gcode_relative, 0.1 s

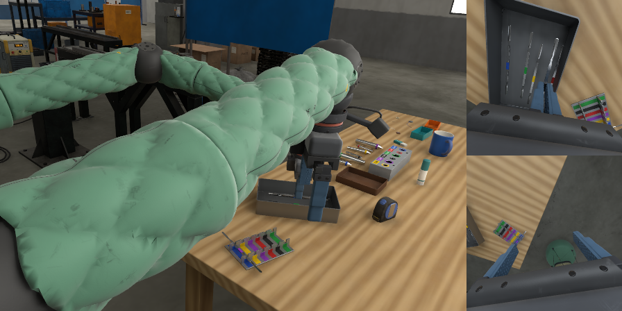R 874 101 295, 0 0 -100, 0 -100 0, 110. L 929 502 71, 0 0 -100, -6 -100 0, 5. Camera 754 -448 601, -2 91 -41, 100 5 6

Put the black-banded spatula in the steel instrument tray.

T2 G91 G1 X0.5 Y-0.7 Z-12.6 A0.0 B0.0 C0.0 S0.0
